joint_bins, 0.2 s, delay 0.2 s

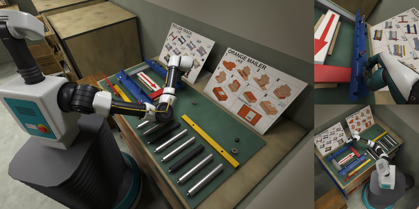R joints 35 55 90 68 -81 -20, 542 -488 59, 0 0 -100, 93 38 0, 14, tips 5 33 122, 25 60 125, 8 64 124, -10 41 57, -22 41 52. Torso joints 212. Base. Camera -329 -589 757, 66 20 -73, 22 -97 -6

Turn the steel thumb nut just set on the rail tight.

124 128 133 120 132 141 1 129 128 128 128 128 128 128 128 128 128 128 128 128 128 128 128 128 128 128
